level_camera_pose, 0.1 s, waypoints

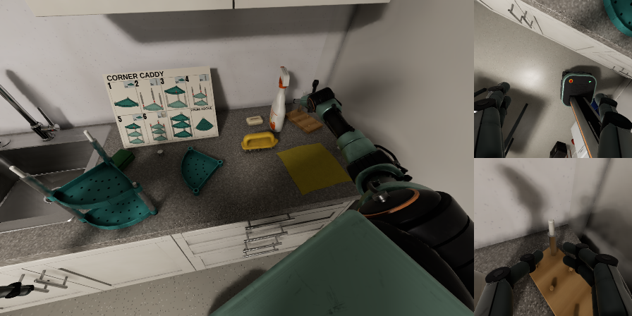R 324 488 795, 10 55 83, 99 0 -12, 29, tips 0 -24 145, 12 23 146, -12 23 146. L -471 434 12, 0 100 0, 85 0 53, 126, tips 0 75 145, 12 -74 147, -12 -74 147. Base. Head -32 48. Camera 594, 0 74 67, 100 0 0
R581622449510555583599500488029t500500500i500500500m500500500 L382609253500600500585500553126t500500500i500500500m500500500 B500500500 E500500

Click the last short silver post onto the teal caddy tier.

R580622449510555583599500488030i500501500 B500501500
